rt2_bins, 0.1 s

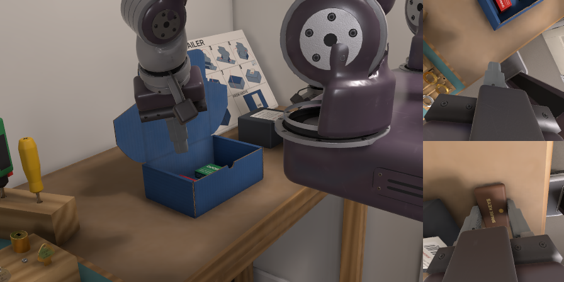R 401 -366 868, 8 0 -100, -100 -1 -8, 50. L 312 200 1058, 24 -34 -91, -65 -75 11, 0. Base. Camera -181 642 1300, 65 -68 -35, -73 -68 -5

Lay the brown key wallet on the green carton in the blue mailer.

0 128 128 131 128 128 128 126 128 128 128 128 128 128 255 128 128 128
